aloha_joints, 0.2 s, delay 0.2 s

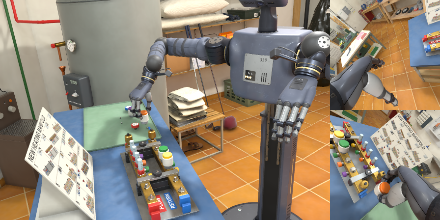R joints 70 89 -73 131 61 -61 48, 444 -347 170, 0 0 -100, 100 2 0, 31, tips 15 23 124, 24 69 126, 6 69 125, -10 41 57, -22 41 51. L joints 81 68 -55 119 72 -90 46, 500 300 307, 0 0 -100, -100 0 0, 96, tips 15 12 123, 21 -106 124, 4 -106 125, -13 -107 122, -28 -104 102. Torso joints 739. Base. Camera 1231 609 682, -64 -67 -38, -70 71 -8
[1.410, 1.185, -0.957, 2.079, 1.255, -1.574, 0.803, 1.00, 0.015, 0.012, 0.123, 0.021, -0.106, 0.124, 0.004, -0.106, 0.125, -0.013, -0.107, 0.122, -0.028, -0.104, 0.102, 1.230, 1.556, -1.282, 2.283, 1.068, -1.064, 0.843, 0.33, 0.015, 0.023, 0.124, 0.024, 0.069, 0.126, 0.006, 0.069, 0.125, -0.010, 0.041, 0.057, -0.022, 0.041, 0.051, 0.739, 0.000, 0.000, 0.000]

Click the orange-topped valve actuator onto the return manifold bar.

[1.412, 1.185, -0.956, 2.078, 1.257, -1.576, 0.802, 1.00, 0.015, 0.012, 0.123, 0.021, -0.106, 0.124, 0.004, -0.106, 0.125, -0.013, -0.107, 0.122, -0.028, -0.104, 0.102, 1.349, 1.225, -1.323, 2.255, 0.984, -1.304, 1.059, 0.18, 0.017, 0.041, 0.120, 0.023, 0.060, 0.124, 0.006, 0.062, 0.122, -0.010, 0.043, 0.056, -0.022, 0.042, 0.050, 0.738, 0.000, 0.000, 0.000]
